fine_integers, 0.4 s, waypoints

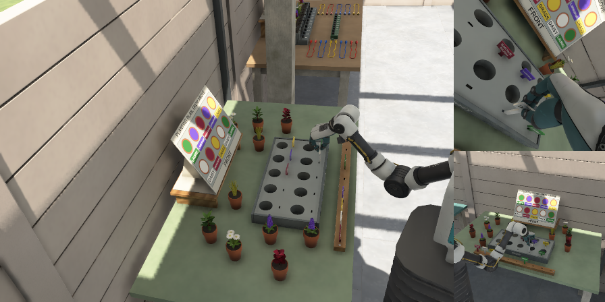R 597 -299 84, 8 -24 -97, 94 34 0, 0, tips 15 39 124, 24 52 125, 7 54 125, -10 42 56, -22 42 51. Base. Camera 49 994 1161, 50 -61 -61, -81 -57 -9
59722,-29912,8413,16816,23928,-2199,0,1520,3899,12394,2441,5160,12524,747,5353,12490,-1043,4234,5626,-2184,4166,5128,0,0,0

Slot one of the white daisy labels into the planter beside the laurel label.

59668,-29930,8209,17184,23332,-1833,0,1722,5899,11584,2091,4038,12038,532,4370,11963,-1064,4259,5590,-2115,4079,5201,-3,10,0
